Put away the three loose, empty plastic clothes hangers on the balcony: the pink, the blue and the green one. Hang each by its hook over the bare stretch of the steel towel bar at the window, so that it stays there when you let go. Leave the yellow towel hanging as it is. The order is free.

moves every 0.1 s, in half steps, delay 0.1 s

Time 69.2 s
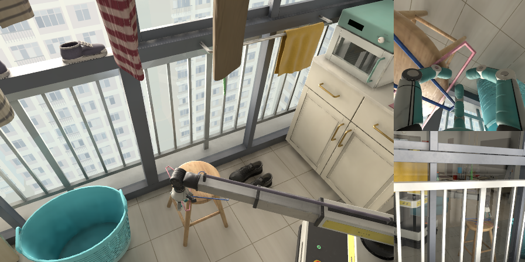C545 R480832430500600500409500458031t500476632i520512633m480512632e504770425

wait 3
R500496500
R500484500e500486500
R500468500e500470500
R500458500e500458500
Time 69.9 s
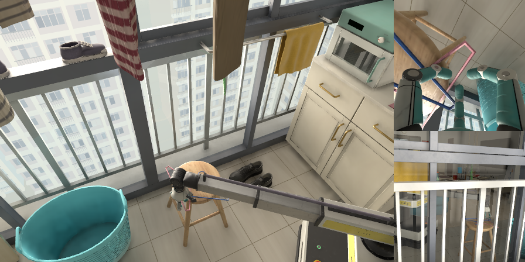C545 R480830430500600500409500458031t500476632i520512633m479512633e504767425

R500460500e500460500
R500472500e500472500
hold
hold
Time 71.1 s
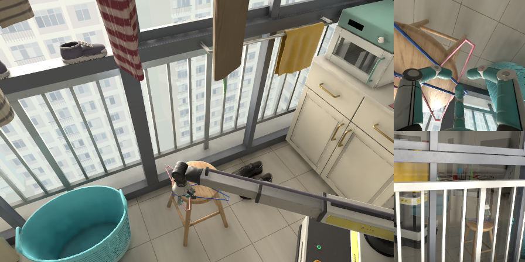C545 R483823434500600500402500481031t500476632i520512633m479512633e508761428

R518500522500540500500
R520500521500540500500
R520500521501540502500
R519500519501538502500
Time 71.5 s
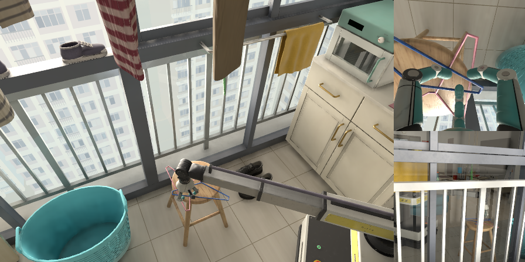C545 R487823439499600500401499510031t500476632i520512633m479512633e512761432

R520500521501538502500
R520500521500540500500
R520500521498540501500
R518500522499540503500
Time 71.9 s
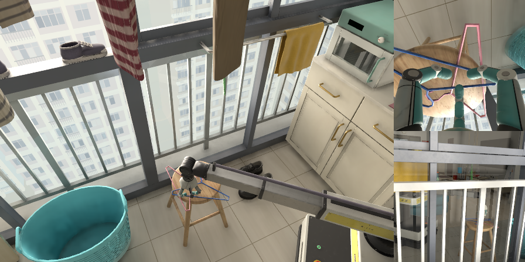C545 R491823443498600501409498541031t500476632i520512633m479512633e516761435

R518500522501540502500
R519500519500540500500
R519500519500538500500
R520500521501538502500
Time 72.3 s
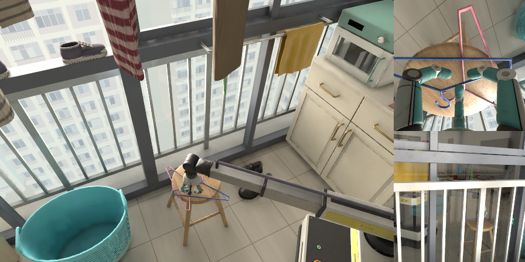C545 R495823447498600501422498563031t500476632i520512633m479512633e520761439

R518500522499540503500
R520500521499540503500
R519500519501540502500
R519500519501540502500
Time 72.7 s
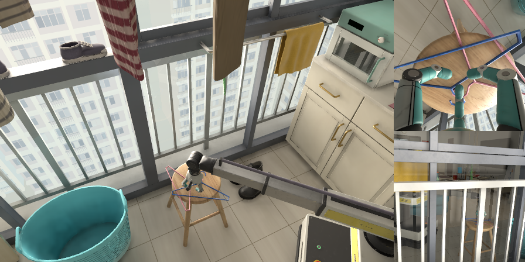C545 R498823452497600502443497582031t500476632i520512633m479512633e525761442

R518500522498538501500
R521500523498538501500
R520500521498540501500
R519500519501540502500
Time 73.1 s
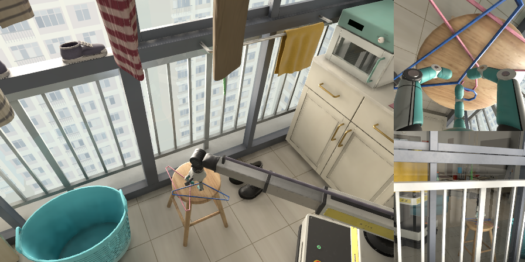C545 R502823456496600502468497595031t500476632i520512633m479512633e529761446

R517500520501538502500
R519500519499536503500
R519500519499534503500
R514500515500528500500
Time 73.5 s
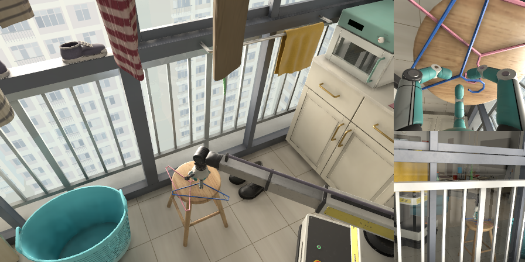C545 R506823460495600502495497600031t500476632i520512633m479512633e533761449

R508500509500520500500
R503500505500510500500
R504500502500504500500
hold
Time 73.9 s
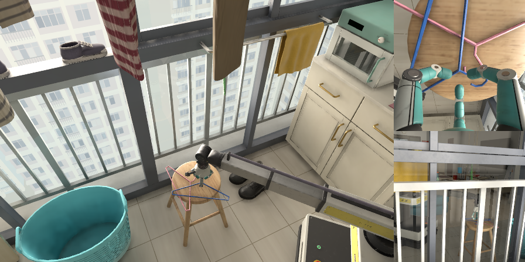C545 R508823462496600503508497600031t500476632i520512633m479512633e533761450

R500500500
hold
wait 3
R500504500
R500518500e503518501
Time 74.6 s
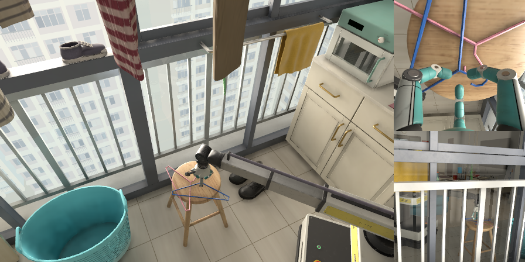C545 R508823462496600503508497600031t500476632i520512633m479512633e533762450

R500532500e503532501
R500538500e503538501
R500530500e503530501
R500516500e502516499
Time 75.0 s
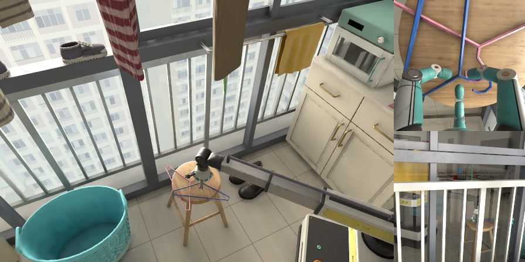C545 R508830462496600503508497600031t500476632i520512633m479512633e533768450

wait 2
R500498500
hold
Rt500503500i498499500m502499500
Rt500506500i496497500m504498500
Rm504498500
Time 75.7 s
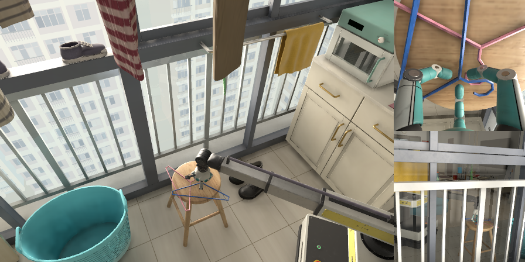C545 R508830462496600503508497600027t500479632i519511633m481511633e533769450

Ri496497500m504498500
Rt500503500i496497500m504498500
Ri496498500m504498500
Rt500503500i496498500m504497500
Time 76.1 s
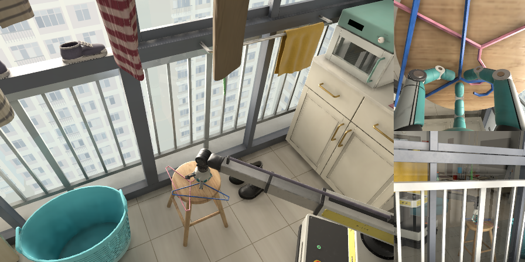C545 R508830462496600503508497600017t500483632i514508633m485509633e533769450

Rt500504500i495498500m504497500
Ri496498500m504497500
Rt500504500i496497500m505498500
Rt500504501i496497500m505498500
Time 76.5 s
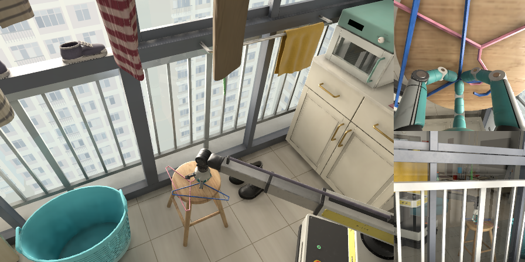C545 R508830462496600503508497600006t500488632i509505633m491505633e533769450

Rt500504501i496497500m505498500
Rt500502498i496498497m504497497
Rt500507493i489494490m510494490
Rt500511490i484491484m516491484
Rt500512490i483491484m517491484
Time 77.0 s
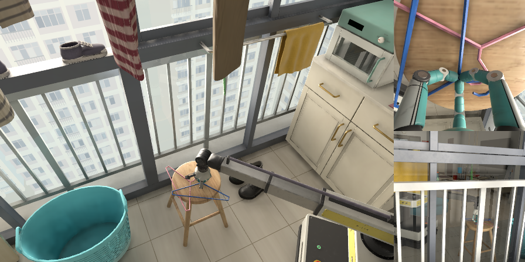C545 R508830462496600503508497600003t500489632i508504632m492504632e533769450

Rt500511491i485491486m515491486
Rt500511492
hold
Rm515492487
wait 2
R500494500
R500488500e503488501
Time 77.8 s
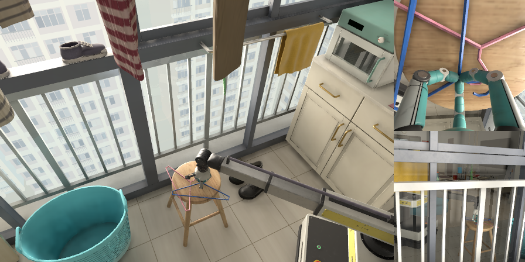C545 R508830462496600503508497600003t500489632i508504632m492504632e533768450

R500478500e503478501
R500470500e503472501
R500462500e503462501
R500456500e503458501
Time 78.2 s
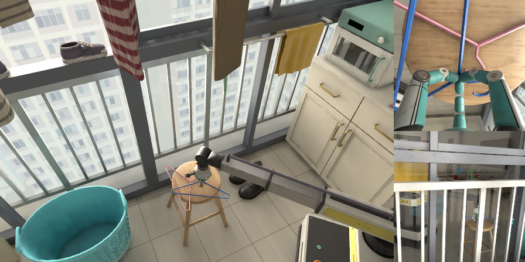C545 R508823462496600503508497600003t500489632i508504632m492504632e533763450

R500448500e503454501
R500442500e503454501
R500440500e503454501
R500440500e503454501
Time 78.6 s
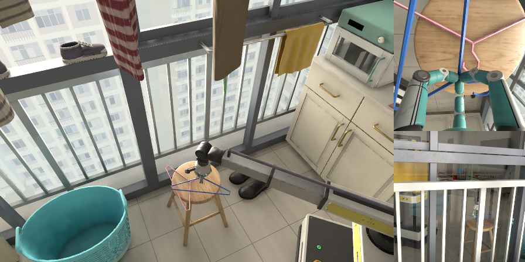C545 R508814462496600503508497600003t500489632i508504632m492504632e533753450

R500438500e502454499
R500440500e503454501
R500440500e503454501
R500442500e503454501
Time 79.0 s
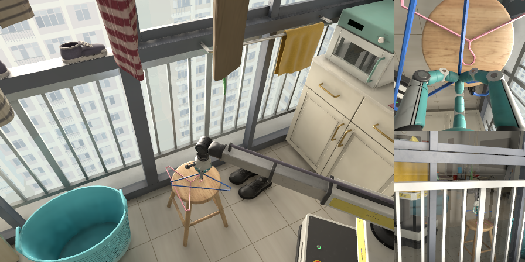C545 R508803462496600503508497600003t500489632i508504632m492504632e533743450

R500442500e503454501
R500442500e503454501
R500440500e503454501
R500440500e502454499
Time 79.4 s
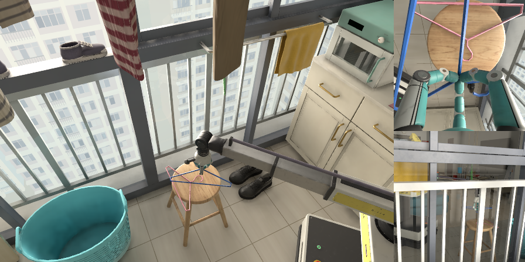C545 R508794462496600503508497600003t500489632i508504632m492504632e533733450

R500440500e502454499
R500440500e502454499
R500440500e503454501
R500440500e503454501
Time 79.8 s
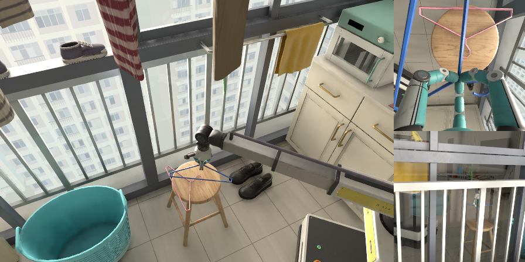C545 R508783462496600503508497600003t500489632i508504632m492504632e533723450

R500440500e503454501
R500438500e503454501
R500440500e503454501
R500440500e502454499
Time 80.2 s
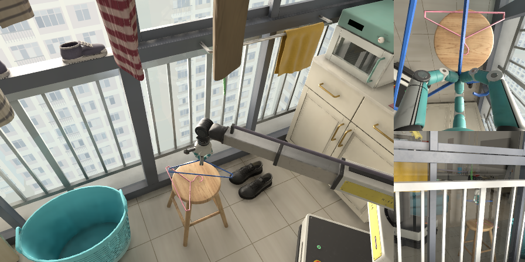C545 R508774462496600503508497600003t500489632i508504632m492504632e533713450

R500440500e502454499
R500440500e502454499
R500440500e503454501
R500440500e503454501
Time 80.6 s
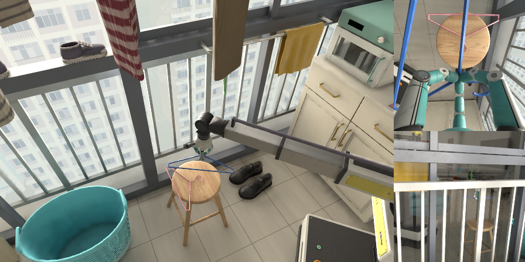C545 R508764462496600503508497600003t500489632i508504632m492504632e533703450

R500442500e503454501
R502444499e503454501
R502448499e503454501
R500458500e501458502
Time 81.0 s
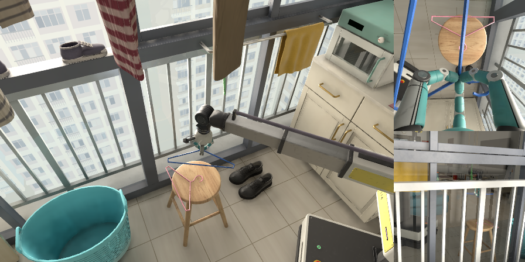C545 R508753462496600503508497600003t500489632i508504632m492504632e534693450

R500470500e500470500
R500484500e500484500
R500492500e500494500
hold
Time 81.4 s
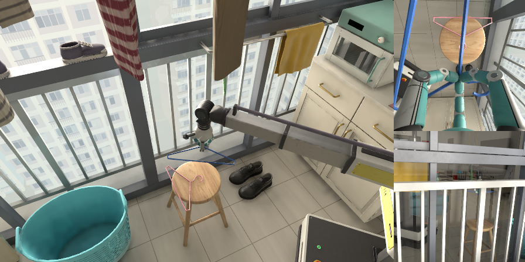C545 R508750462496600503508497600003t500489632i508504632m492504632e533688450

hold
hold
R513500506498502501500
R532500514
R559500521496498505500
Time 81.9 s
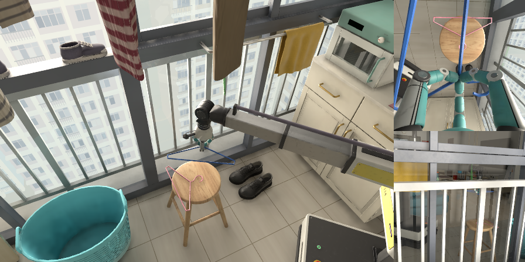C545 R510750463496600502509498600003t500489632i508504632m492504632e536688451

R579500518492492510500
R586498507488486514500t500511491i485492487
R582494493487480517500
R570490481487476522500
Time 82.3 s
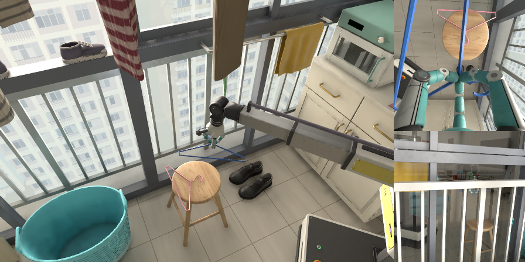C545 R527749465487599494499506600003t500489632i508504632m492504632e557688456

R558488477487474524500
R546486475488472526500
R536484474490472527500
R529482475493474527500
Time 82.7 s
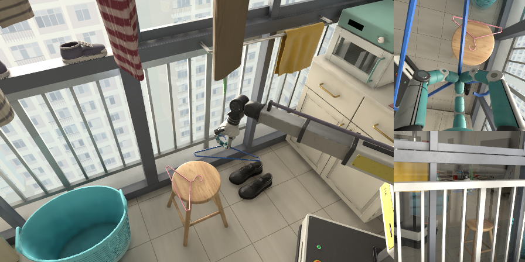C545 R536747460473595484481511597003t500490632i508504632m492504632e575688457

R523480477494474529500m514491488
R521476480495476531500
R519472484497476530500
R516468488500478531500
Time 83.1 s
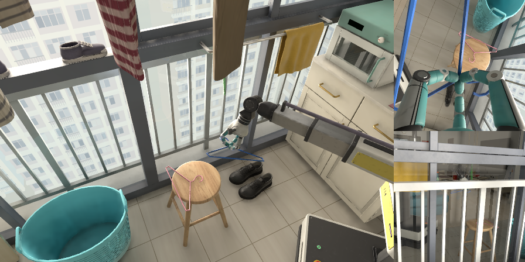C545 R540742456458587474462509592003t500490632i508504632m492504632e588688457

R511466491501480532500
R509466495502480534500
R507464500503482536500
R508460505506484536500
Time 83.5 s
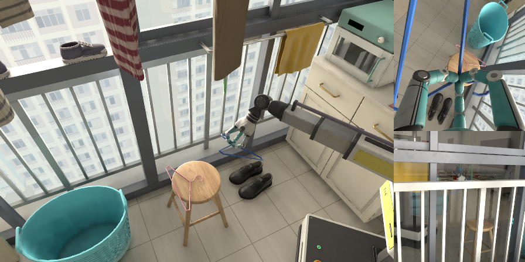C545 R542735454443575467447497585003t500490632i508504632m492504632e598688458

R507458508507486535500
R503456512507486535500
R501456518510488536500
R503454524513490537500
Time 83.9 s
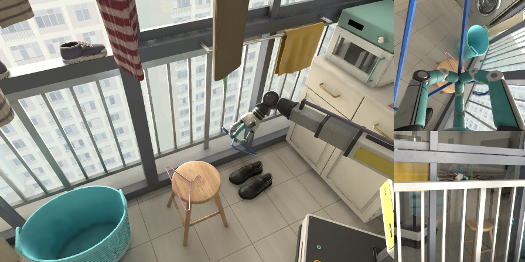C545 R543726456429561464442479579003t500490632i508504632m492504632e606688461

R504452526513492537500
R503450533513494537500
R501450537514496536500
R502448543517500536500
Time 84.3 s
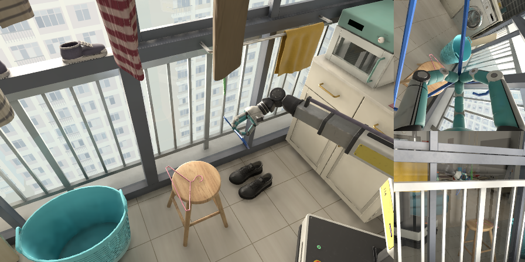C545 R543715462417544465446457572003t500490632i508504632m492504632e612688466

R502448546517500536500
R505448551519502535500
R505448555518504534500
R505446558518506534500
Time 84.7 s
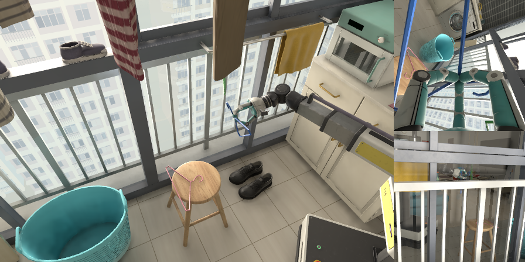C545 R543704472408526470460436566003t500490632i508504632m492504632e617688472

R506446564521508534500
R506446569522510533500
R508446572521510532500
R509446574520512530500
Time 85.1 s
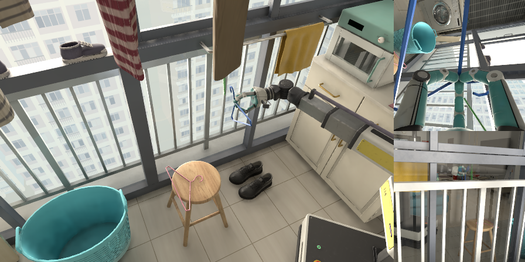C545 R544693486403508478481420557003t500490631i508504632m492504632e620688481

R511448580520514530500
R513448583522516529500
R512448586522518529500
R514450590521520527500
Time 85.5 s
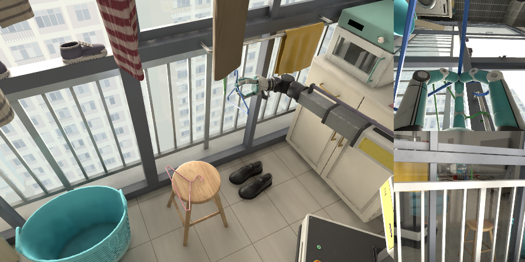C545 R547681505401488489507410542003t500490631i508504632m492504632e622688491

R514452590522520524500
R514456585521518523500
R513460576517518520500
R512468567515518517500
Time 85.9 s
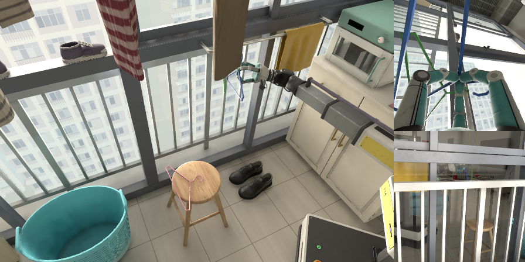C545 R549672521403474498524407529003t500490631i508504632m492504632e622688502

R513472560513516513500
R510476552510512513500
R507480543508510509500
R505488527504506507500
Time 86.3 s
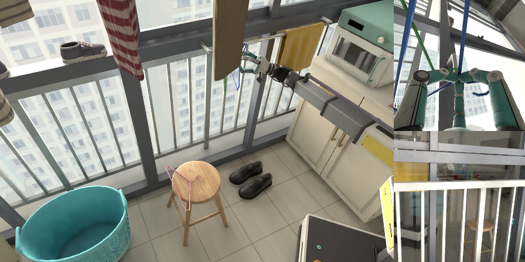C545 R552666535407464506536408517003t500490631i508504632m492504632e622688510

R502494515
R501498506501502502500
hold
hold
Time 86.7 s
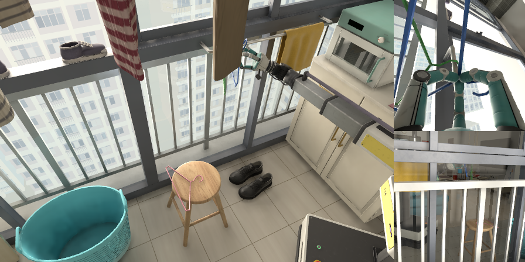C545 R552666537407463507538409515003t500490631i508504632m492504632e622688511

hold
R500508500502500496500
R502520499505500490500
R504534500509502483500
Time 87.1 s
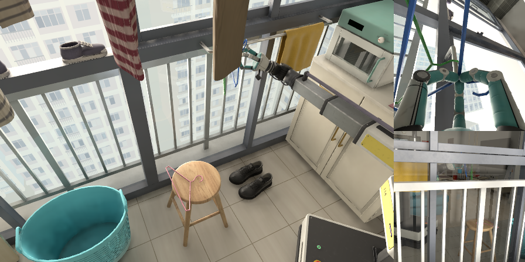C545 R552668537406467506533407513003t500490631i508504632m492504632e623688511

R507544500512502477500
R511550503512504474500
R514552503512504474500
R512546509512502477500
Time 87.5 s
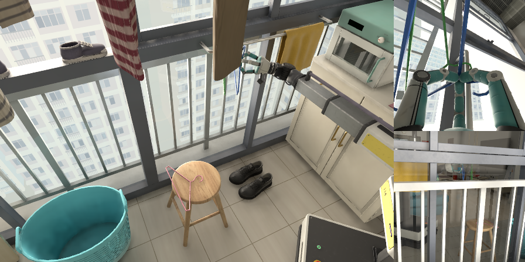C545 R555679537401484507516401503003t500490631i508504632m492504632e627688511

R512538516509502480500
R507524524
R505510527502500496500
R501504529502500499500
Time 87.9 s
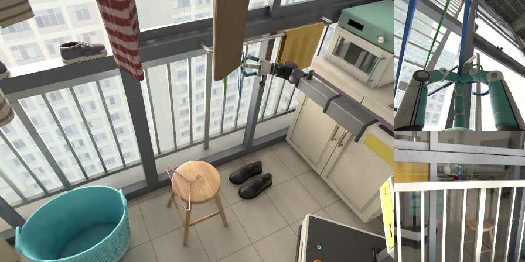C545 R556683541401491507509400500003t500490631i508504632m492504632e629688515

R500502528
R499502522502500499500
R501506521501500497500
R503510517501500495500
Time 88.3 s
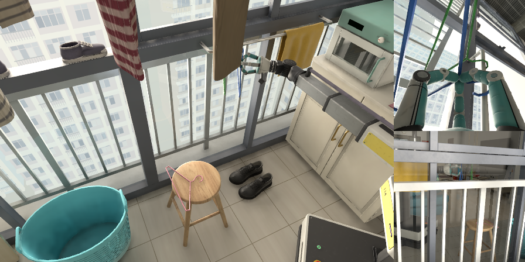C545 R556683547401492507508400499003t500490631i508504632m492504632e629688520

R504514514503500493500
R504518511504500491500
R505520509505500490500
R508520505505500490500
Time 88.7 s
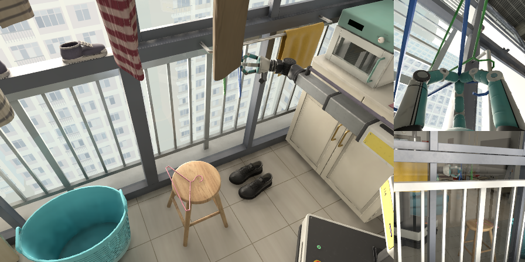C545 R557687549400499506501400496003t500490631i508504632m492504632e630688523

R507518503504500491500
R505514501503500493500
R503510501501500495500
hold
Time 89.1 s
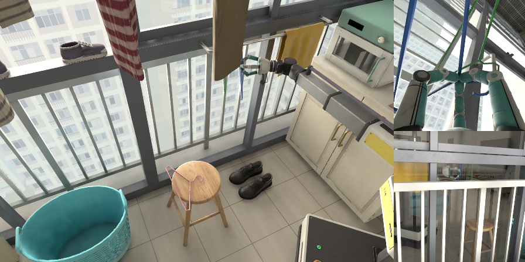C545 R558690550400503506497400494003t500490631i508504632m492504632e631688523

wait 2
R498496501501500502500
R496492500499500503500
R495486499497500507500
R492480498495500510500
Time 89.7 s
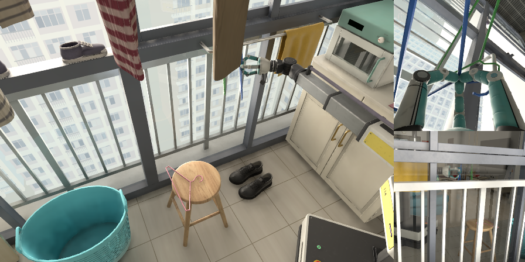C545 R557689550400502506498400494003t500490631i508504632m492504632e630688523

R492478498496500512500
R490476499494500513500
R492474498494500513500
R492474498494502513500
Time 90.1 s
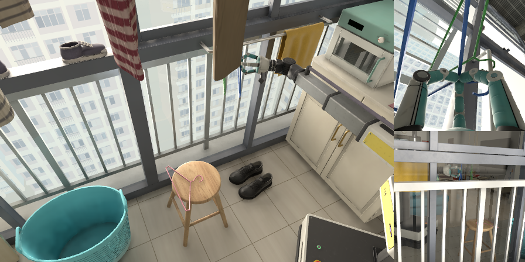C545 R555684549400493507507400499003t500490631i508504632m492504632e628688523

R493474500494502513500
R493474500495500515500
R493472500495500515500
R492472502492500514500
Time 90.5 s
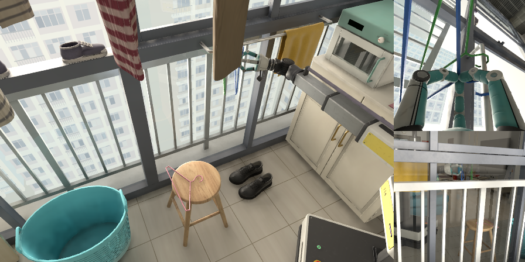C545 R554678549402484508517401503003t500489632i509502632m494504632e626688522

R493472504492500514500i484495488m511492490
R493476504492500514500
R493476504492500514500
R497476502492500514500t500512491i482496488m510490490
